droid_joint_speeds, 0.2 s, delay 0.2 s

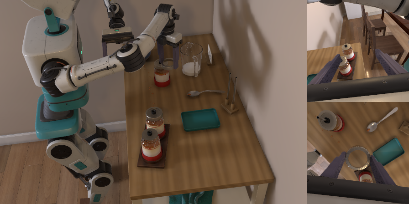R joints 107 13 -95 70 -74 94 -163, 524 -53 242, 0 0 -100, 63 -78 0, 71. L joints 135 27 -121 125 9 15 104, 303 -121 327, -9 -86 -50, -99 10 0, 104. Torso joints 359. Base. Camera 294 -1300 1163, 8 73 -67, 98 -18 -8

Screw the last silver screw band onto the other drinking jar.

[0.00, 0.00, 0.00, 0.00, 0.00, 0.00, 0.00, 0.52, 0.00, 0.00, 0.00, 0.00, 0.00, 0.00, 0.00, 0.19, 0.000, 0.000, 0.000, -0.59]
